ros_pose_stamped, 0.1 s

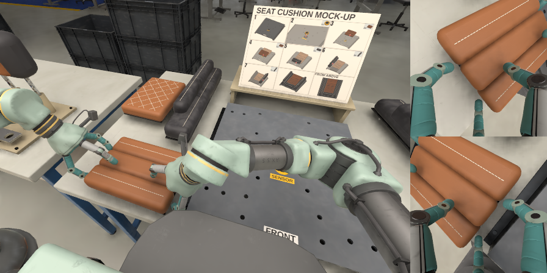R 325 187 63, 16 48 -86, 6 -88 -47, 100, tips 0 -58 146, 50 29 147, -50 29 147. L 335 425 62, 13 -49 -86, -11 -87 48, 101, tips 0 58 146, 51 -29 147, -51 -29 147. Base. Head 17 46. Camera 101 27 522, 66 20 -72, 29 -96 0
right_pose: {position: {x: 0.3249, y: 0.1875, z: 0.0634}, orientation: {x: -0.965, y: -0.007, z: -0.086, w: 0.246}}
right_gripper: {position: 0.0999}
right_thumb: {thumb_x: 0.0000, thumb_y: -0.0580, thumb_z: 0.1463}
right_index: {index_x: 0.0502, index_y: 0.0289, index_z: 0.1466}
right_middle: {middle_x: -0.0504, middle_y: 0.0288, middle_z: 0.1470}
left_pose: {position: {x: 0.3349, y: 0.4255, z: 0.0621}, orientation: {x: 0.964, y: -0.038, z: 0.079, w: 0.252}}
left_gripper: {position: 0.1007}
left_thumb: {thumb_x: 0.0000, thumb_y: 0.0582, thumb_z: 0.1465}
left_index: {index_x: 0.0505, index_y: -0.0291, index_z: 0.1465}
left_middle: {middle_x: -0.0507, middle_y: -0.0291, middle_z: 0.1465}
base: {forward: 0.0000, left: 0.0000, turn_left: 0.000}
head: {pan: 0.298, tilt: 0.800}

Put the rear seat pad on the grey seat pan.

right_pose: {position: {x: 0.3248, y: 0.2018, z: 0.0623}, orientation: {x: -0.965, y: -0.007, z: -0.086, w: 0.246}}
right_gripper: {position: 0.0998}
right_thumb: {thumb_x: 0.0000, thumb_y: -0.0576, thumb_z: 0.1467}
right_index: {index_x: 0.0503, index_y: 0.0284, index_z: 0.1460}
right_middle: {middle_x: -0.0506, middle_y: 0.0291, middle_z: 0.1470}
left_pose: {position: {x: 0.3337, y: 0.4105, z: 0.0619}, orientation: {x: 0.964, y: -0.041, z: 0.077, w: 0.253}}
left_gripper: {position: 0.1011}
left_thumb: {thumb_x: 0.0000, thumb_y: 0.0583, thumb_z: 0.1463}
left_index: {index_x: 0.0509, index_y: -0.0292, index_z: 0.1463}
left_middle: {middle_x: -0.0512, middle_y: -0.0297, middle_z: 0.1463}
